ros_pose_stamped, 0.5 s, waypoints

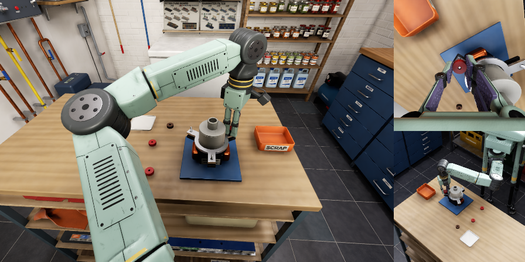R 654 -222 109, 0 0 -100, -74 68 0, 25. Base. Camera 239 -17 474, 74 -16 -65, -21 -98 0
pose: {position: {x: 0.6539, y: -0.2223, z: 0.1092}, orientation: {x: -0.401, y: 0.916, z: 0.001, w: 0.001}}
gripper: {position: 0.0255}
base: {forward: 0.0000, left: 0.0000, turn_left: 0.000}

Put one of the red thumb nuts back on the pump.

pose: {position: {x: 0.6526, y: -0.2235, z: 0.1091}, orientation: {x: 0.189, y: 0.982, z: 0.000, w: 0.003}}
gripper: {position: 0.0168}
